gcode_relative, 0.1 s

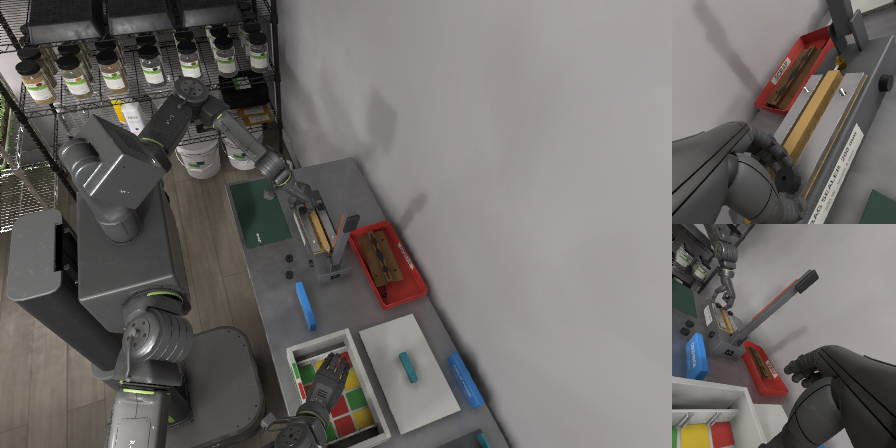R 365 -339 1042, 31 33 -89, 61 65 45, 81, tips 13 -11 103, 18 89 104, 3 89 105, -11 90 102, -24 88 86. L 485 210 934, -2 1 -100, -91 42 2, 30, tips 13 -18 104, 20 -61 106, 6 -61 105, -8 -34 55, -18 -33 49. Base. Camera 232 -575 1978, 26 54 -80, 93 -35 7

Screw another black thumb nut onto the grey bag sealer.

T2 G91 G1 X0.5 Y-0.9 Z0.2 A-0.2 B0.1 C12.5 S30.9
